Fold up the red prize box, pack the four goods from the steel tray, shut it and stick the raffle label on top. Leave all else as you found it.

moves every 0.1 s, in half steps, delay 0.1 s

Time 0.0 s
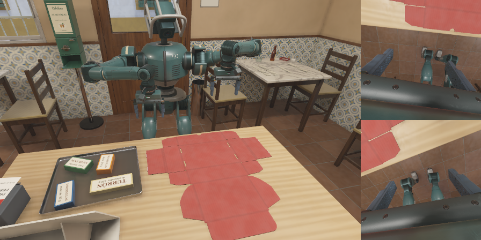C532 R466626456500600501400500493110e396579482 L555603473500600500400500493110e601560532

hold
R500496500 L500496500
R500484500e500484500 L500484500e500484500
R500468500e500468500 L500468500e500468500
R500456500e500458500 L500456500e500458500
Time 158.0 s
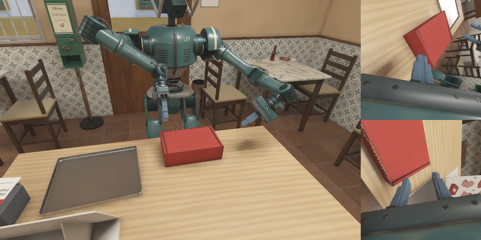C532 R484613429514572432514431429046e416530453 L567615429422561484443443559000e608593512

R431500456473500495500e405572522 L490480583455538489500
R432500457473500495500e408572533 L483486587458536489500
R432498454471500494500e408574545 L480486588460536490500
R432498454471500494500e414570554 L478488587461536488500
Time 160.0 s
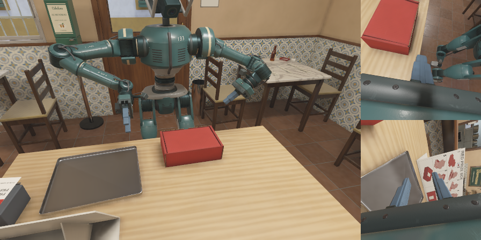C532 R448613413518540410508409460046e371557470 L553609465425565485480500598000e611586545

B491474499
B490471500
B489469500
B488467500
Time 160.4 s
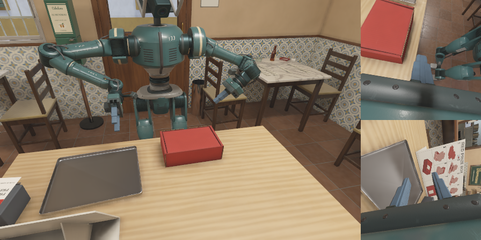C532 R436613414518540410508409460046e359557472 L541609466425565485480500598000e599586546

B487466499
B486464499
B486463500
B486462500
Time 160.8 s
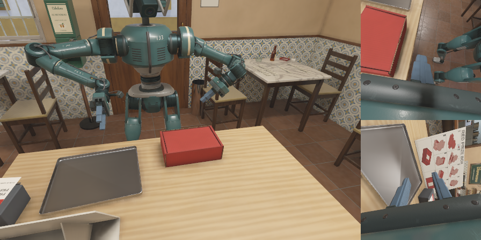C532 R419613417518540410508409460046e343557475 L525609469425565485481500598000e583586549

B486462499
B486462499
B486462500
B486461500
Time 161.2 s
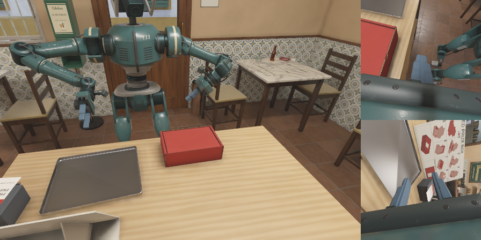C532 R401613420518540410508409460046e325557478 L507609471425565486481500598000e565586551

B486461500
B486463499
B487464499
B487465500
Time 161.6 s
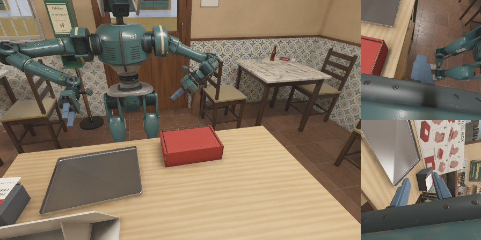C532 R383613423518540410508409460046e307557481 L489609474425565486481500598000e548586554

B488467500
B488469499
B489471499
B490473500
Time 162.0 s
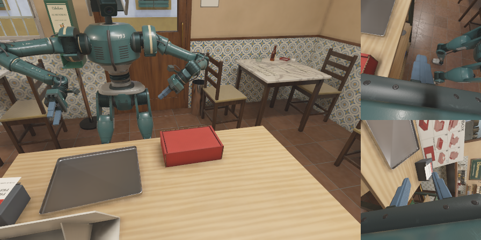C532 R368613425518540410508409460046e291557483 L473609476425565486481500598000e532586556

B491475500
B492477500
B493480500
B494484500
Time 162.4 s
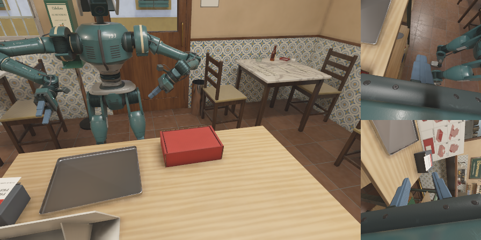C532 R356613427517540410508409460046e279557485 L461609478425565486481500598000e520586558

B495487500
B496489500
B497492500
B498496500
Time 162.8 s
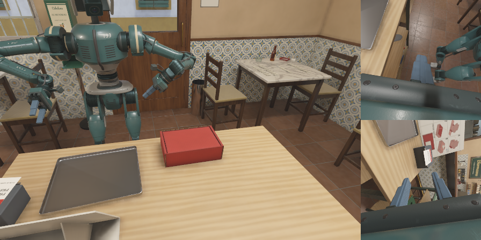C532 R349613428517540410508409460046e273557486 L455609479425565486481500598000e514586559

hold
hold
hold
hold
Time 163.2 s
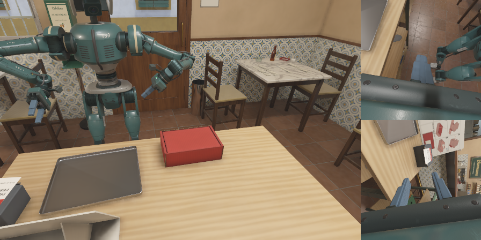C532 R348613429517540410508409460046e272557486 L454609480425565486481500598000e513586559

R506504459500504500500e511514486
R512508418500506500500
R514510406500508500500
R514508406500508500500
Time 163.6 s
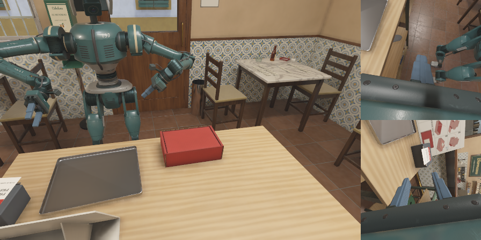C532 R349614420515540410507409460046e275559483 L454609480425565486481500598000e513586559

R514508406500508500500e550498460
R514508406500508500500e554496460
R517508405500508500500
R515508413503506499500
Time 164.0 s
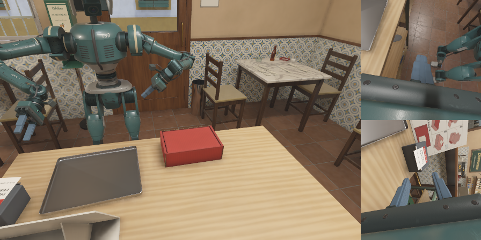C532 R352616399509540409504408460046e286559475 L454609480425565486481500598000e512586559

R507504449
R503500483500502500500
hold
R500500500
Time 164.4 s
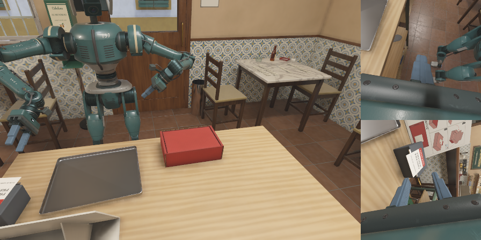C532 R354617387506541409503409459046e293560471 L454609480425565486481500598000e512586559

hold
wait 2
R498502499
hold
hold
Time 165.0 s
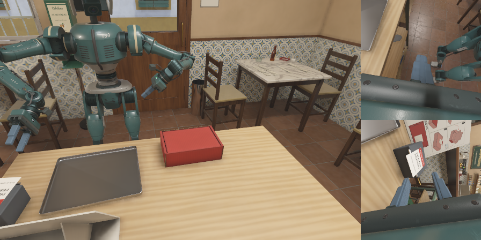C532 R354617387506541409503409459046e293560471 L454609480425565486481500598000e512586559

hold
R503526472
R503552444
R505562433
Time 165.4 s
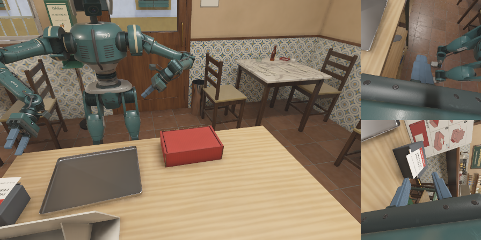C532 R354621382506541409503409459046e295562470 L454609480425565486481500598000e512586559

R506554436e553534485
R506536450e547526488
R504522463e535520493
R502514466e532514493
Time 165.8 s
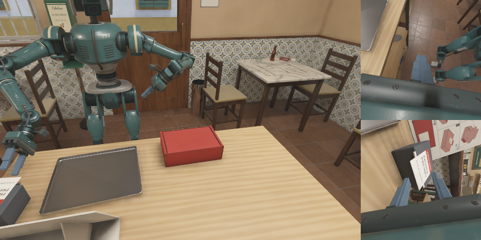C532 R355631370506541409503409459046e306570466 L454609480425565486481500598000e512586559

R502510469
R502506480
hold
hold
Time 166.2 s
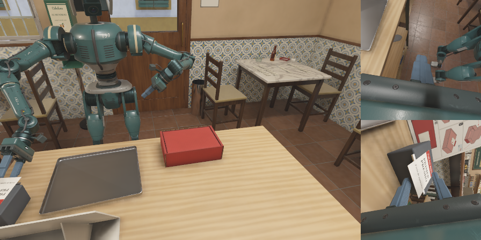C532 R356633365506541409503409459046e312572465 L454609480425565486481500598000e512586559

R500498500500500500460
R500498500500500500460
R500500500500500500460
hold
hold
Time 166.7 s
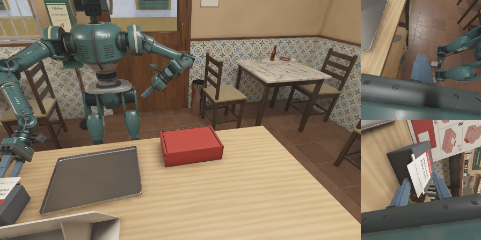C532 R355633365506541409503409459046e312572465 L454609480425565486481500598000e512586559

hold
R500500500500500500461
hold
hold
